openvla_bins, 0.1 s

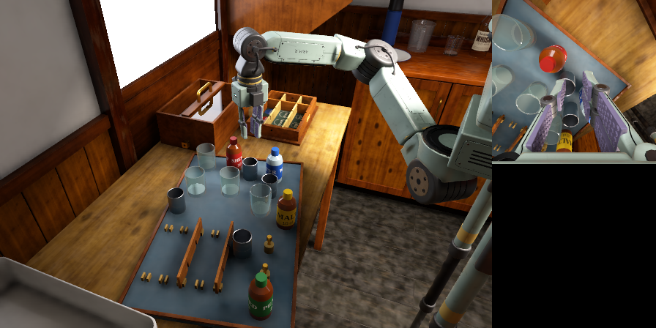R 11 -95 998, 1 80 60, 89 -28 36, 24. Base. Camera 665, -1 -80 -59

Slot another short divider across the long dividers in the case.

121 140 116 129 135 133 52 128 128 128
